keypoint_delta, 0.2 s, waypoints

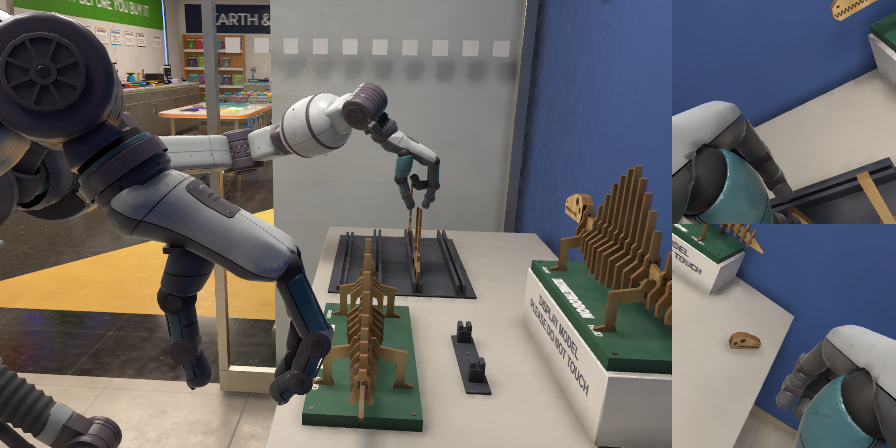R -74 240 405, 0 100 -1, 100 0 -7, 50, tips 22 23 153, 30 93 155, 6 94 154. L 196 305 1264, 6 100 0, -99 6 -14, 4, tips 21 -41 153, 24 -76 155, 9 -54 93. Base. Camera 489, 0 28 96, 100 -1 0

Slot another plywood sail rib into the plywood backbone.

R500500498500500503500500503t500499501i500500500m500500501 L499515499497501500506500501t501500500i499500500m500500500 B500500500
